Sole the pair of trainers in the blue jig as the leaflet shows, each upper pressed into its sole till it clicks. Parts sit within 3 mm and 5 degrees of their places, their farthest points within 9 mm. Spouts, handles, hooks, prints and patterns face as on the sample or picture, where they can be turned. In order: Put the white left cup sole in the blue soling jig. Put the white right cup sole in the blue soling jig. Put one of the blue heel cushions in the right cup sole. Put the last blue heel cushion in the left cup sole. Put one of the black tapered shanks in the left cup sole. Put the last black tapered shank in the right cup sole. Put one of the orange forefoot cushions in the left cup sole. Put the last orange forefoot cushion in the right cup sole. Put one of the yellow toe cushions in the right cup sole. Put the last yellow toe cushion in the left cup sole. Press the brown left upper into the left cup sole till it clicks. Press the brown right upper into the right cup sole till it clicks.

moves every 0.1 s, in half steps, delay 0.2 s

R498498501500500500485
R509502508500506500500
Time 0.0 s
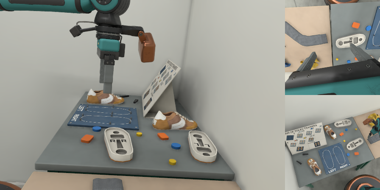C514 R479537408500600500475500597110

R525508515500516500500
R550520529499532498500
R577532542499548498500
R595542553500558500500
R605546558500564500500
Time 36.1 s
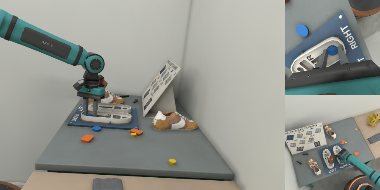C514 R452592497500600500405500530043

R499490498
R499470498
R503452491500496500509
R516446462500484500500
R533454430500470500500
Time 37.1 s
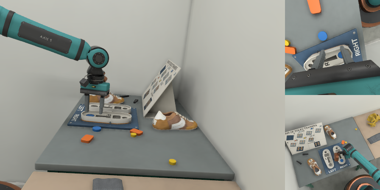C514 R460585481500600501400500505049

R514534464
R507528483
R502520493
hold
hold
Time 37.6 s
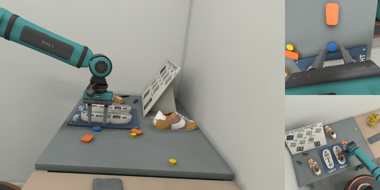C514 R464591473500600500400500494049

hold
hold
R499512498
R499524496
R499530496
R499526498
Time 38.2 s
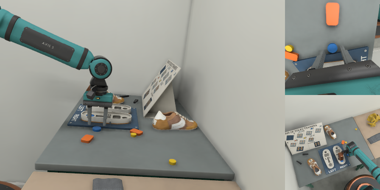C514 R464593473500600500400500494049

R498516499
R498508499500500500460
R498500499500500500460
R500496500500500500460
R500496500
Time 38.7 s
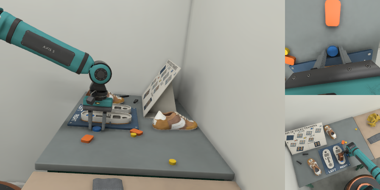C514 R464597473500600500400500494034

R498492501
R498476501
R496454507502496499500
R490430530502490499500
R482418560500480500500
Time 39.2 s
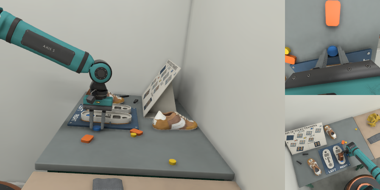C514 R464594473500600500400500493033

R476430593500472500500
R469452618500464500500
R465474634501460502500
R463488641501456502500
R462494645502456501500
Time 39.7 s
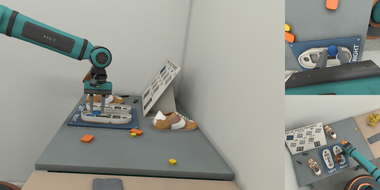C514 R459582490500600499403500475033

R462498645502456499500
R461500641502456499500
R464504636502458499500
R469510618502464501500
R474518595501470502500
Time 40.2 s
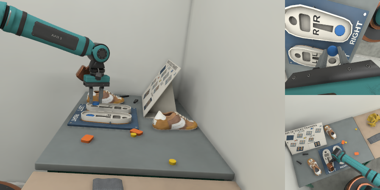C514 R452582520501600500416500445033

R482522564501480502500
R489524539502488499500
R493520519502494499500
R496516507
hold
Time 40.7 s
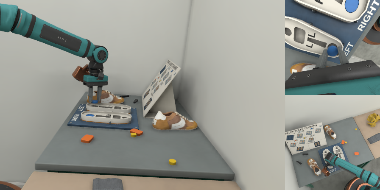C514 R449587531500600500423500436033

hold
hold
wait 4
R501500496
R502504493
R502508491
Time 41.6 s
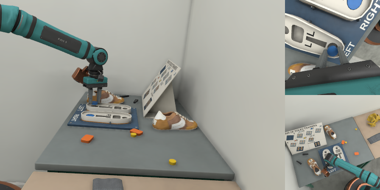C514 R449588531500600500423500436033

R502510493
R501512496
R499516496
R499516496
R499512498
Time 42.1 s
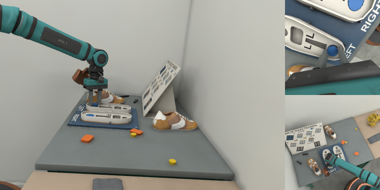C514 R450590531500600500423500436033

R499506498
hold
hold
hold
hold
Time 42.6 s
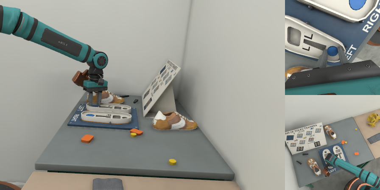C514 R450592531500600500423500436033

R499498498500500500510
R499496498500500500507
hold
R498490499
R501474502500498500500
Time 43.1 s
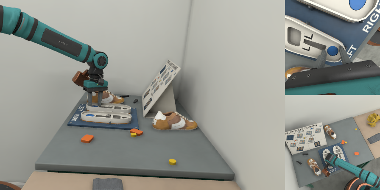C514 R450592530500600500423500436040

R505456509500494500493
R522444533500478500500
R539440561500460500500
R556448588500444500500
R564460602500436500500
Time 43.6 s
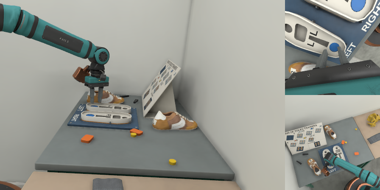C514 R452584535500600500429500429033

R566472610500432500500
R567480612500432500500
R561488613500432500500
R555492615502432499500
R550498617502432499500
